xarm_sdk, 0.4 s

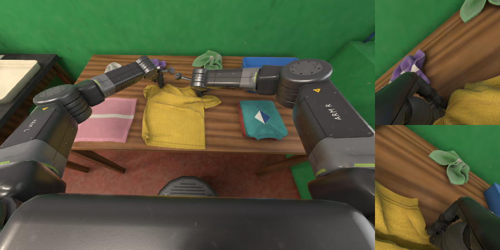R 595 -54 16, 0 0 -100, 95 -30 0, 0, tips 14 38 125, 24 45 124, 6 50 125, -9 40 60, -21 40 54. L 658 169 16, 0 0 -100, -100 -1 0, 0, tips 14 -42 124, 25 -48 125, 6 -50 125, -10 -40 60, -21 -40 54. Base. Camera 82 2 565, 50 1 -87, 2 -100 0
right.set_servo_cartesian([595.2, -54.3, 16.2, 179.8, 0.0, 72.7])
right.set_gripper_position(0)
right.move_thumb(13.9, 38.3, 124.8)
right.move_index(24.4, 45.4, 124.1)
right.move_middle(5.9, 49.9, 125.4)
right.move_ring(-9.4, 39.9, 60.0)
right.move_little(-20.9, 39.9, 54.4)
left.set_servo_cartesian([658.0, 169.3, 15.9, 179.8, -0.2, -89.5])
left.set_gripper_position(0)
left.move_thumb(14.0, -42.1, 124.5)
left.move_index(24.6, -48.1, 125.0)
left.move_middle(6.4, -50.3, 125.1)
left.move_ring(-9.6, -40.2, 60.2)
left.move_little(-20.9, -39.9, 54.0)
base.move(0.0, 0.0, 0.0)

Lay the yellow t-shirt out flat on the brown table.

right.set_servo_cartesian([595.8, -56.3, 19.4, 179.8, 0.1, 72.9])
right.move_thumb(19.2, 75.5, 105.4)
right.move_index(17.0, 30.9, 116.5)
right.move_middle(4.6, 33.8, 115.8)
right.move_ring(-10.4, 40.9, 57.5)
right.move_little(-21.1, 41.0, 51.2)
left.set_servo_cartesian([657.6, 169.8, 20.4, 179.8, -0.2, -89.5])
left.move_thumb(19.2, -77.3, 105.4)
left.move_index(17.8, -31.0, 116.5)
left.move_middle(4.2, -34.5, 115.2)
left.move_ring(-9.7, -40.7, 57.5)
left.move_little(-21.1, -40.9, 51.6)
